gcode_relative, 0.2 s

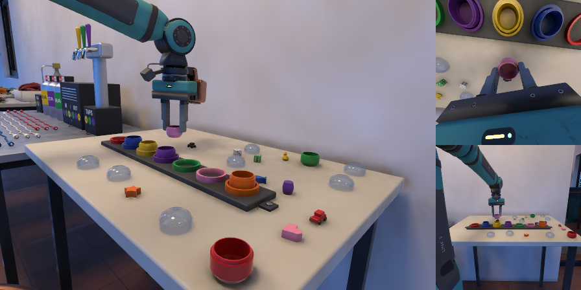R 544 -221 68, 0 0 -100, -10 99 0, 42. Camera 0 -680 191, 84 50 -23, 52 -86 4

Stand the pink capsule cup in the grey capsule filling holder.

G91 G1 X-24.8 Y-36.7 Z4.0 A0.1 B-0.1 C5.5 S39.7
